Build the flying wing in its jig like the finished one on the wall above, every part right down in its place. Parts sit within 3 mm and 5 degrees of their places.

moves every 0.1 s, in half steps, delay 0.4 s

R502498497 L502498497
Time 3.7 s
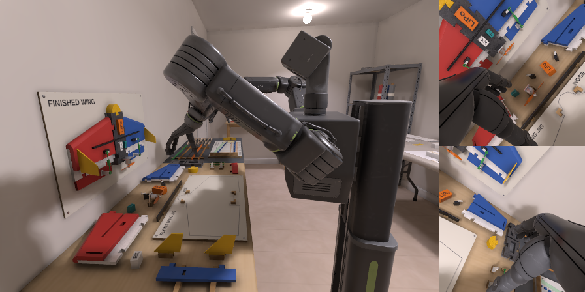C513 R499530522500600500405500532081t513490603i518589604m503590605r489590602l476588586e596491528 L465548440500600500595500468081t513510603i518411604m503410605r489410602l476412586e489486358

hold
R504496495493504502500
R505494494485510506500e508502499
R508490493472518511500e518504499
R510484490461524516500e527506498
R511476488444532521500e536514499
R511468486431540526500e542520501 L501500498
R511458486416546529500e549528502
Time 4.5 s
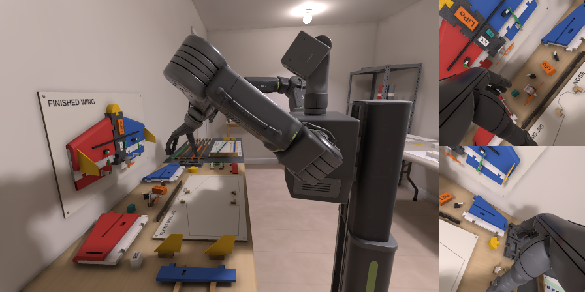C513 R499529522498600495406500535081t513490603i518589604m503590605r489590602l476588586e596491528 L465548440500600500595500468081t513510603i518411604m503410605r489410602l476412586e489486358

R510446487402550531500e550534503
R508434493385554534500e553542502
R509420502369556534500e554552505
R509408514356556535500e550560507
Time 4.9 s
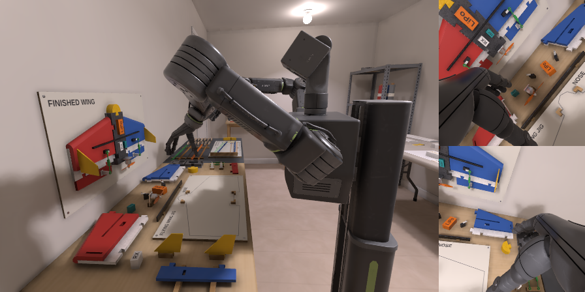C513 R500525519483592465414503551081t513490603i518589604m503590605r489590602l476588586e602493528 L465548440500600500595500468081t513510603i518411604m503410605r489410602l476412586e489486358

R510400530342554534500e546566509
R512400547329548532500e537572510
R514404565317540528500e528578513
R516418582308530526500e515582516
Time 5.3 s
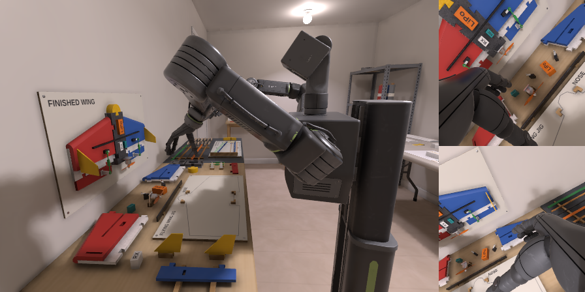C513 R500513517451547427430529566081t513490603i518589604m503590605r489590602l476588586e611500528 L465548440500600500595500468081t513510603i518411604m503410605r489410602l476412586e489486358

R512436594302520521500e503584520
R504462598297508518500e492580521
R494488595295498514500e479570522
R479512584297488510500e470560523
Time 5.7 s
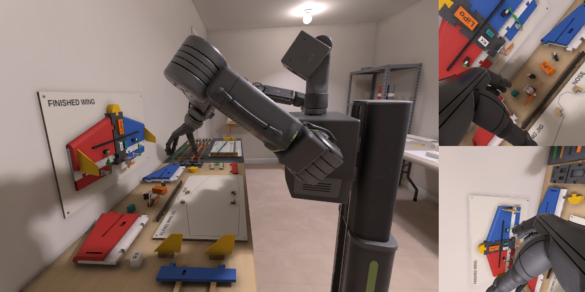C513 R501494526429464439436570532081t513490603i518589604m503590605r489590602l476588586e618511529 L465548440500600500595500468081t513510603i518411604m503410605r489410602l476412586e489486358

R465534566302482504500e462550524
R453550542308476499500
R444562518318472493500
R440566493328472489500
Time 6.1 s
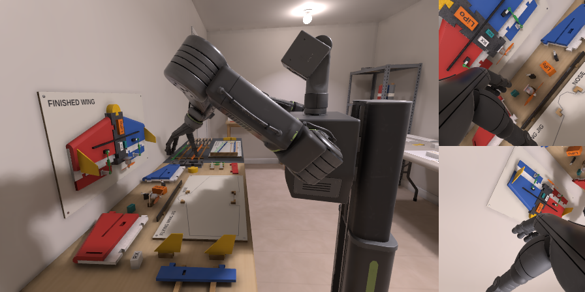C513 R502486546433427515430554454081t513490603i518589604m503590605r489590602l476588586e618524533 L465548441500600500595500468081t513510603i518411604m503410605r489410602l476412586e489486358

R440566473338474483500
R446564455348476479500
R453560442362480474500
R464554435374482471500
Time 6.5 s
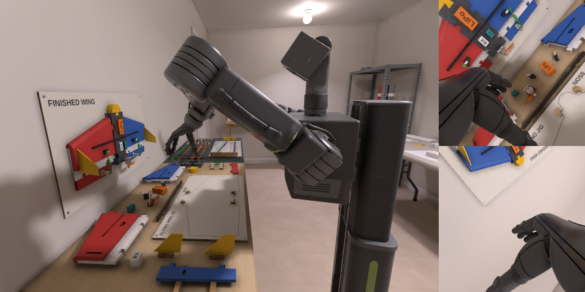C513 R493496555427477564439481423081t513490603i518589604m503590605r489590602l476588586e611532536 L465548441500600500595500468081t513510603i518411604m503410605r489410602l476412586e489487358

R472546434387488470500e463488510
R482538437400492470500e468488506
R490530440413494470500e475488504
R498524446426498472500e479490502
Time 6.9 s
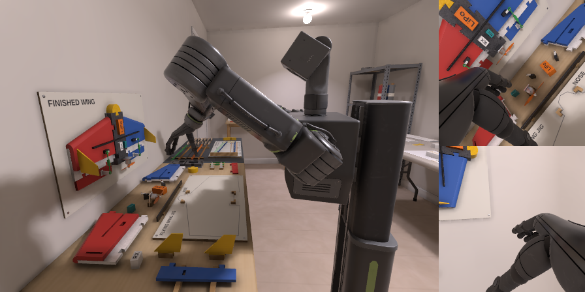C513 R484509548420538547442432455081t513490603i518589604m503590605r489590602l476588586e604531539 L465548440500600500595500468081t513510603i518411604m503410605r489410602l476412586e489486358

R502518454438498476500e491466498 Le500500503
R505514464451500478500e495462496
R506508472460502483500
R510504480466502485500
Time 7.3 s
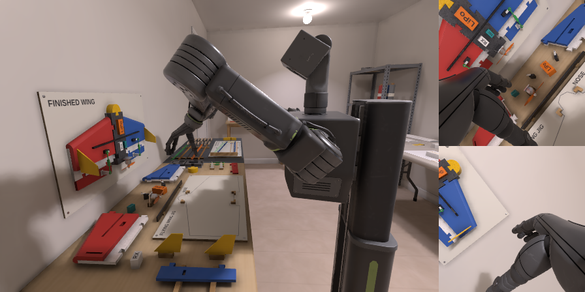C513 R481517537428569511430429494081t513490603i518589604m503590605r489590602l476588586e599530540 L465548440500600500595500468081t513510603i518411604m503410605r489410602l476412586e489486358

hold
R506500495
hold
hold
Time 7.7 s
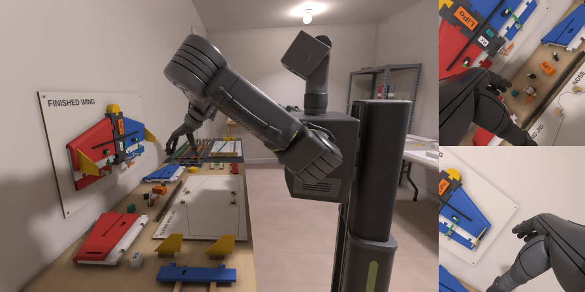C513 R481520531436577492423437511081t513490603i518589604m503590605r489590602l476588586e597527540 L465548441500600500595500468081t513510603i518411604m503410605r489410602l476412586e489486358

hold
hold
hold
R502498494
R502496494
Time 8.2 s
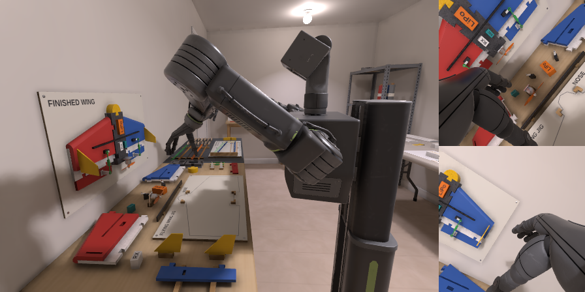C513 R482520530439578488421440515081t513490603i518589604m503590605r489590602l476588586e598524540 L465548440500600500595500468081t513510603i518411604m503410605r489410602l476412586e489486358

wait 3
R502498497 L499498482500504500500
L496498465500510500500
L494498435500520500500
L491500408500530500500
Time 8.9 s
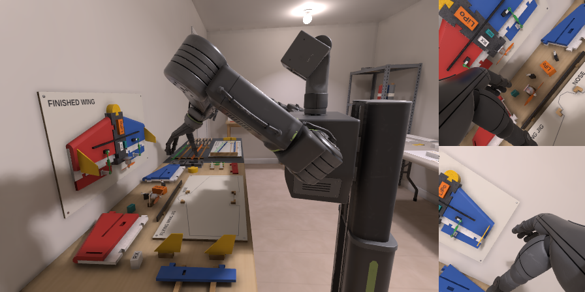C513 R482520530439578488421440515081t513490603i518589604m503590605r489590602l476588586e598524540 L465548440500600500595500468081t513510603i518411604m503410605r489410602l476412586e489486358

L488500386500538500500
L486500375500542500500e527558350
L486500369500542500500e540568350
L487500370500544500500e550576360
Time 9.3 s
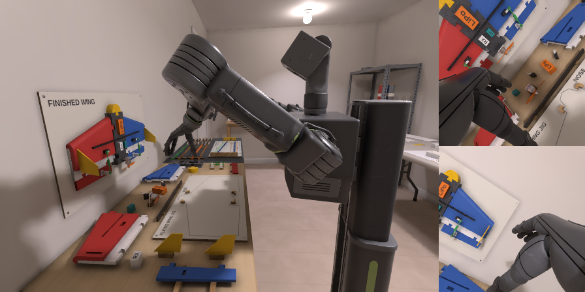C513 R482520530438578488421440515081t513490603i518589604m503590605r489590602l476588586e598524540 L465548436500600500593500464081t513510603i518411604m503410605r489410602l476412586e489487353

L487498370500544500500e556584372
L486498372500544500500
L486500382500540500500
L488500396500534500500
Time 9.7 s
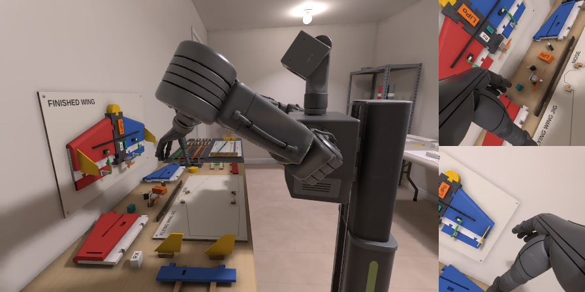C513 R482520529438578488421440515081t513490603i518589604m503590605r489590602l476588586e598525540 L462548417500600500583500444081t513510603i518411604m503410605r489410602l476412586e493496328

L492500421498526499500
L495500446498518499500
L498500469
hold
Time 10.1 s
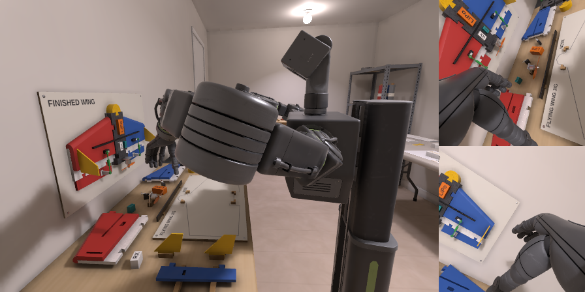C513 R482520529438578488421440515081t513490603i518589604m503590605r489590602l476588586e598524540 L460548396500600501566501425081t513510603i518411604m503410605r489410602l476412586e503510308

L502498494499502502500
hold
hold
hold
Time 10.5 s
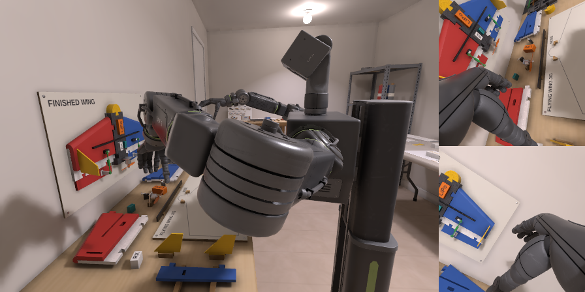C513 R482520529439578488421440515081t513490603i518589604m503590605r489590602l476588586e598524540 L458548385500600501557500418081t513510603i518411604m503410605r489410602l476412586e508518302

hold
hold
L503498500
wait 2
R503494500 L501494498
R503484500e500484500 L501484498e499480502
R501468498e500466500 L501468498e499464502
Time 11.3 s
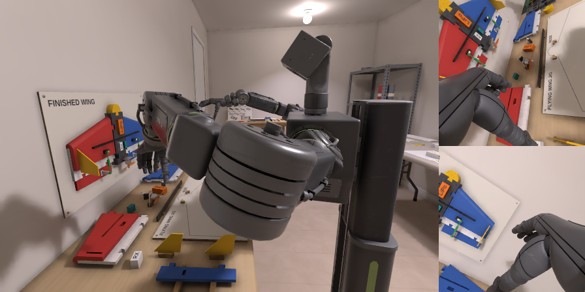C513 R482520529439578488421440515081t513490603i518589604m503590605r489590602l476588586e598524540 L458548385500600500556500417081t513510603i518411604m503410605r489410602l476412586e508518302

R502452497e500448500 L503452500e500446500
R504438498e498438499 L504438498e499440502
R504424498e496432499 L504426498e498434503
R503428500e496434499 L501428498e498436503
R501436498e497438500 L501436498e498440503
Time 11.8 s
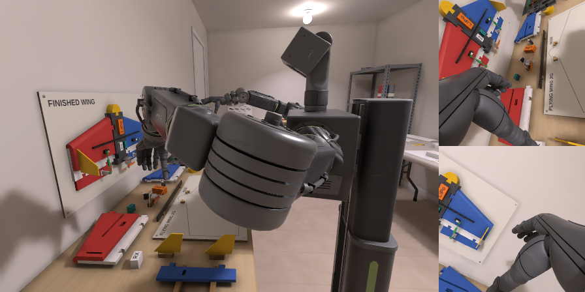C513 R482517529439578488421440515081t513490603i518589604m503590605r489590602l476588586e598522540 L458544385500600500556500417081t513510603i518411604m503410605r489410602l476412586e508516302

R501442498e497442500 L501442498e499442502
R501444498e497442500 L501444498e499442502
R503442500e500442500 L503444500e499442502
R503446500e500444500 L503448500e499444502
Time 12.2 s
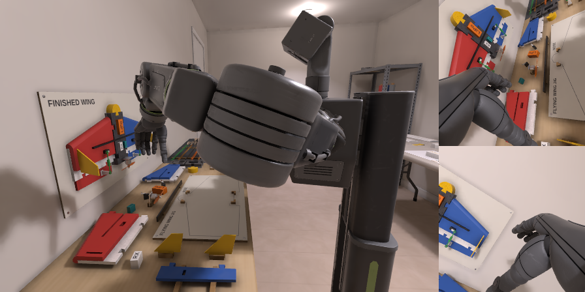C513 R482505529439578488421440515081t513490603i518589604m503590605r489590602l476588586e598512539 L459533385500600500556500417081t513510603i518411604m503410605r489410602l476412586e508506302

R503456500e502450501 L503458500e500448500
L501474498
hold
hold
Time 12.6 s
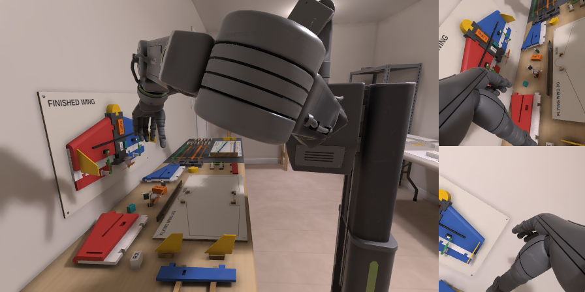C513 R482496529439578488421440515081t513490603i518589604m503590605r489590602l476588586e597502539 L458524385500600500556500417081t513510603i518411604m503410605r489410602l476412586e508496302

R501496498
hold
hold
hold
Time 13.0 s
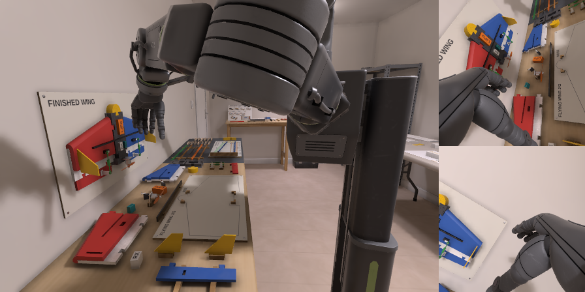C513 R482492529439578488421440515081t513490603i518589604m503590605r489590602l476588586e598496540 L458520385500600500556500417081t513510603i518411604m503410605r489410602l476412586e508490302

B502499500
B512495499
B525488497
L495500506 B537482496
L490502513 B543480495
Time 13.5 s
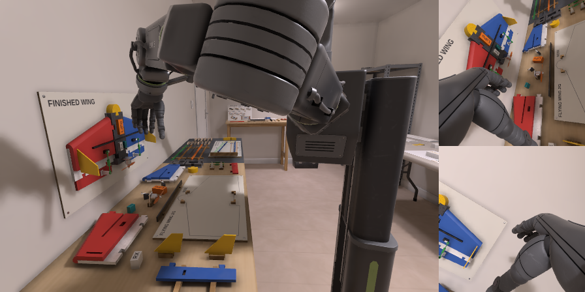C513 R482492529439578488421440515081t513490603i518589604m503590605r489590602l476588586e598496540 L458520385500600500556500417081t513510603i518411604m503410605r489410602l476412586e508490302

B541481496
B533484497
B519491498
L516494485502500501500
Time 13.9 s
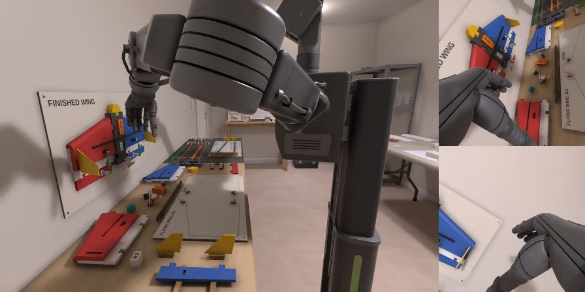C513 R475491538438578489422440515081t513490603i518589604m503590605r489590602l476588586e591496546 L450519394499600500555501417081t513510603i518411604m503410605r489410602l476412586e500490309

hold
hold
hold
hold
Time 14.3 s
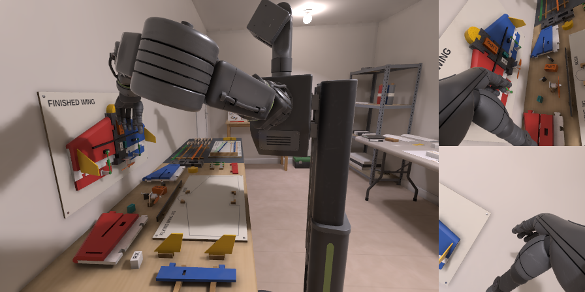C513 R464493551439578488421441517081t513490603i518589604m503590605r489590602l476588586e582497557 L438520406500600499554499416081t513510603i518411604m503410605r489410602l476412586e488490321

hold
hold
hold
L506496495
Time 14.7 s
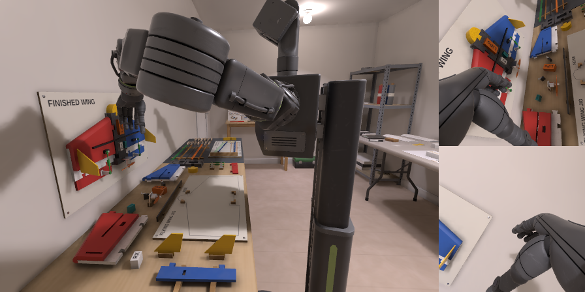C513 R466491548438578489422440516081t513490603i518589604m503590605r489590602l476588586e582496557 L440520404500600500554500416081t513510603i518411604m503410605r489410602l476412586e488490321

hold
hold
hold
hold
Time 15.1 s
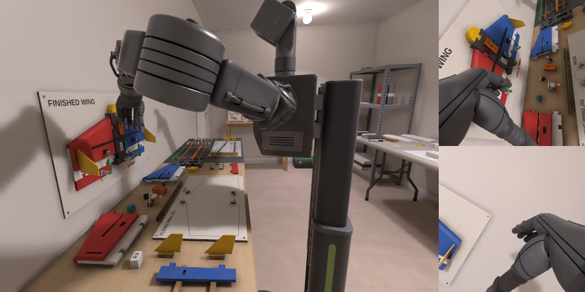C513 R466492549438578489422440516081t513490603i518589604m503590605r489590602l476588586e582496557 L440520404500600500554500416081t513510603i518411604m503410605r489410602l476412586e488490321

Rt500499500i500501500
Rt500494498i500507497m500504498r500502499
Rt498487493i500515492m500511494r500508496l500504497
Rt499483489i500521487m500514491r500515491l499508495
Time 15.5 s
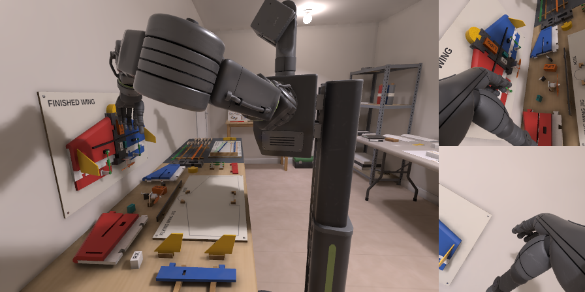C513 R466492549438578489421440516081t513490603i518589604m503590605r489590602l476588586e582496557 L440520405500600500554500416081t513510603i518411604m503410605r489410602l476412586e488490321

Rt500485489i500514490m500514490r500516489l498514488
Rt501491491i500510491m500510492l498515486
Ri500506494m500508494r500507494
Ri500505494r500504496
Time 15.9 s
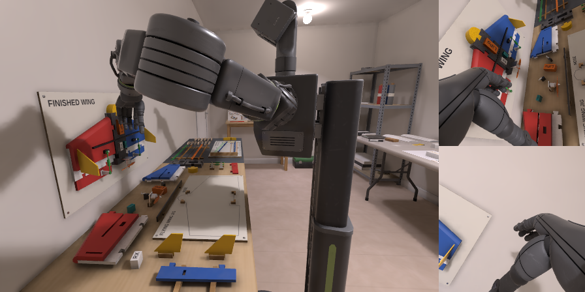C513 R466492549438578489422440516081t512481600i518597601m503596602r489594600l477589585e582496557 L440520404500600500554500416081t513510603i518411604m503410605r489410602l476412586e488490321

Ri500501497r500503497l499502497
R500504500501502498500t500504505i500491507m500493506r500493506l502494506
R498516503500508497500t500510508i500486510m500487509r500489509l502490510
R495534506500516493500t500511509i500487509m500487509r500488509l501495505
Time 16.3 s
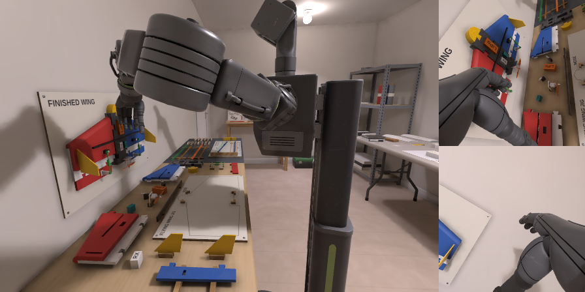C513 R466492549438578489422440516081t512470589i518610591m503609592r489609590l475604572e582496557 L440520404500600500554500416081t513510603i518411604m503410605r489410602l476412586e488490321

R490554510500526490500t500509506i500493504m500494504r500494504l500496503
R484572515501534486500i500497502m500497502r500496502e479498504
R481582518500538483500t500501501i500499500m500499500
R479590522499542482500t500503501i500493503m500495502
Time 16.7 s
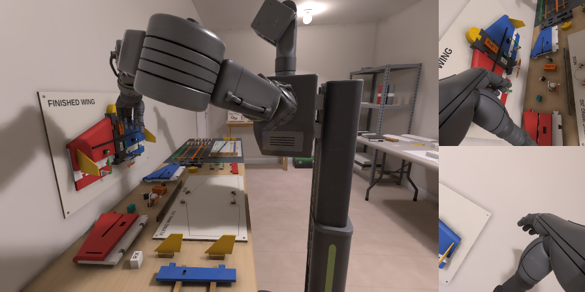C513 R465493549439579490421441518081t512475594i518601597m503602598r489603595l477596580e581496557 L440520404500600500554500416081t513510603i518411604m503410605r489410602l476412586e488490321

R479592522499542482500t500497498i500500501m500499500
R479592522498544483500t500501500i500502499m500501500
R479592522496544482500t500511504i500497501m500498501
R479592522496544482500t502501501i500501499m500501500l499503498
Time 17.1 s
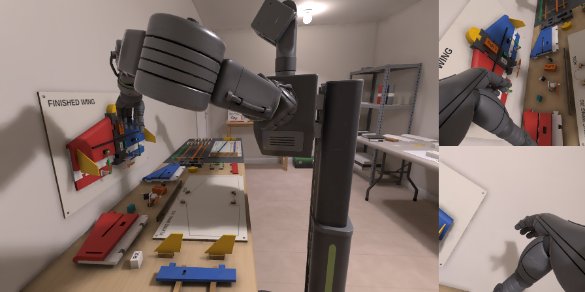C513 R463505552445584501421448533081t512482599i518596600m503597601r489597598l477592583e579496557 L440520404500600500554500416081t513510603i518411604m503410605r489410602l476412586e488490321

R479592522493542482500t500499500i500501500
R479594522493542482500
R478594523492544484500l500501499e416508495
R478594523492544484500t500499499e412512491
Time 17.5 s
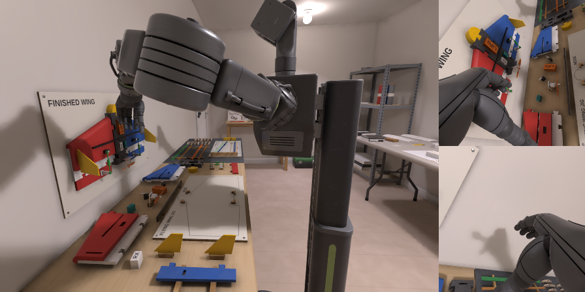C513 R459521557456589512427457553081t512487601i518594601m503595602r489597598l477592583e571493558 L440520404500600500554500416081t513510603i518411604m503410605r489410602l476412586e488490321

R478594523490544483500
R478594523489542484500
R479594524488542486500
R479594524488542486500
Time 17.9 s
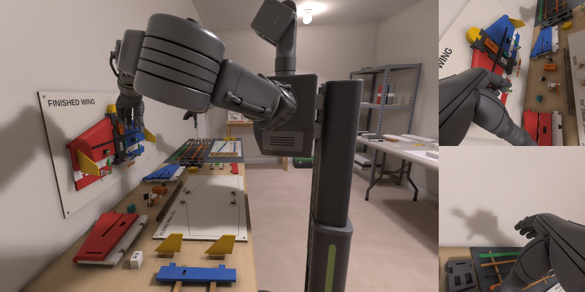C513 R456537561469593517439466571081t513483600i518596600m503597601r489597598l476594581e558491557 L440520404500600500554500416081t513510603i518411604m503410605r489410602l476412586e488490321

R479594524487544488500e411526468
R479594524486544489500
R479592524486544489500e414532458
R481592526484542491500e415548456
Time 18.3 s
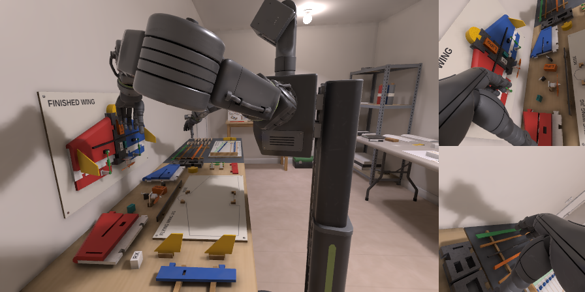C513 R452553565482597517456477586081t513483599i518596600m503597601r489597598l476595581e544494555 L440520404500600500554500416081t513510603i518411604m503410605r489410602l476412586e488489321

R480592527484542491500e417556448
R481588526485540494500
R482580524486536495500
R487566518488530496500
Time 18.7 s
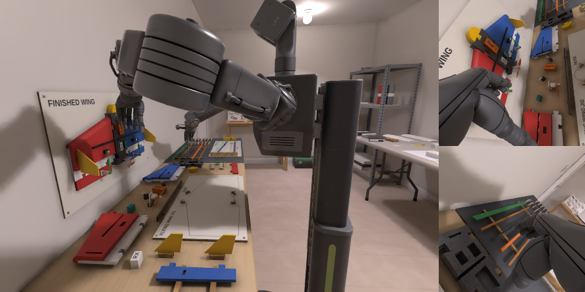C513 R448570569493599512478487597081t513483599i518596600m503597601r489597598l476595581e530500550 L440520404500600500554500416081t513510603i518411604m503410605r489410602l476412586e488490321

R490548513491522498500
R497530508494514498500
hold
hold
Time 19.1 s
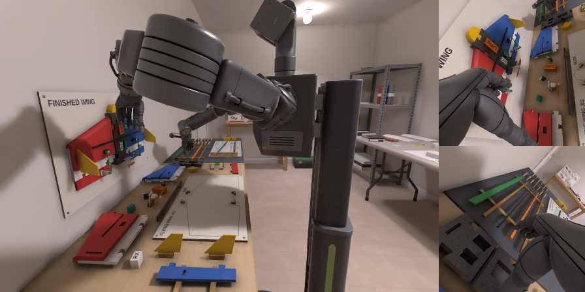C513 R445584573499600503500497600081t513483599i518596600m503597601r489597598l476595581e517509541 L440520404500600500554500416081t513510603i518411604m503410605r489410602l476412586e488490321

hold
R503500500
hold
R503502500
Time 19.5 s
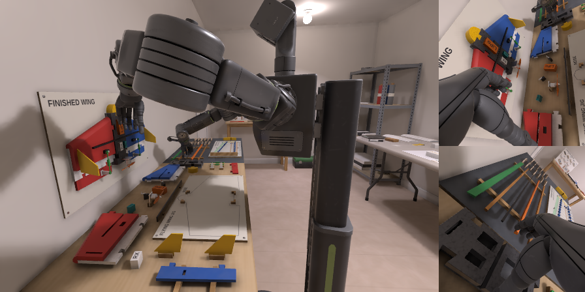C513 R444590574500600500508500600081t513483599i518596600m503597601r489597598l476595581e511516535 L440520404500600500554500416081t513510603i518411604m503410605r489410602l476412586e488490320

R504510501
R506524502
R507536500500502503500
R506542499
R506542499
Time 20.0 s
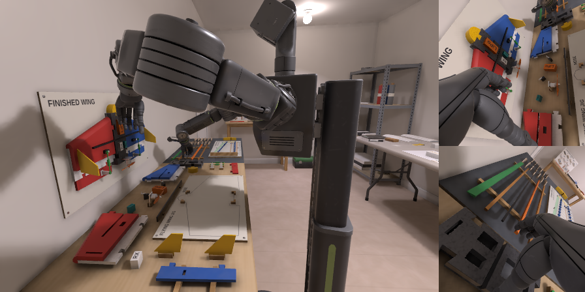C513 R444590574500600500508500600081t513483599i518596600m503597601r489597598l476595581e511517535 L440520404500600500554500416081t513510603i518411604m503410605r489410602l476412586e488490321

R503536500500500500500
R503524500
hold
hold
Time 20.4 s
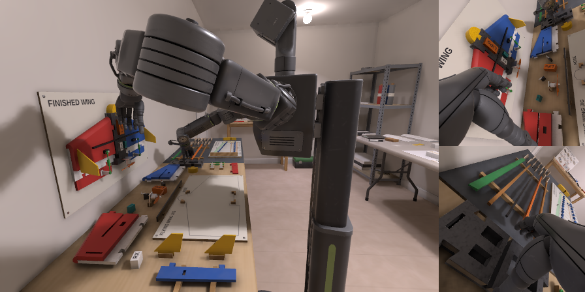C513 R444596575499600500509500600081t513483599i518596600m503597601r489597598l476595581e511520534 L440520404500600500554500416081t513510603i518411604m503410605r489410602l476412586e488490321

hold
hold
hold
hold
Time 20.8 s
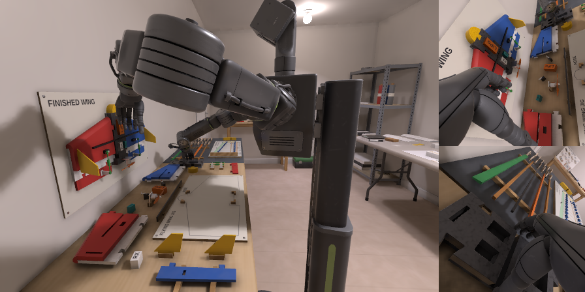C513 R444600575500600500509500600081t513483599i518596600m503597601r489597598l476595581e509524531 L440520404500600500554500416081t513510603i518411604m503410605r489410602l476412586e488490321

R504498501
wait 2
R504498501t500504503i500494504m500495503r500496503l500495504
hold
Ri500493504m500495503r500495503
Rt500507503i500494503m500495502r500494502l500495503
Rt500507502i500495502m500495501r500494501l500495503
Rt500503501i500495501m500495501r500495501
Rt499500500i500501500m500495500r500494500l500499501
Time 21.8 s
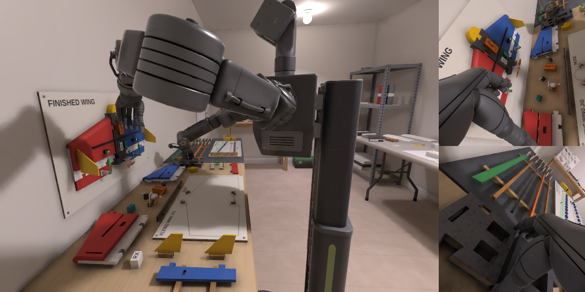C513 R444600575500600500508500600081t513485601i518592603m503593603r489594600l476591583e509524531 L440520404500600500554500416081t513510603i518411604m503410605r489410602l476412586e488490321

Rt500499500m500495500r500494500
Rm500495500r500495500
Ri500502499m500495500r500500501l501497502
Rt500504501i500501500m500499500r500499500l501496502
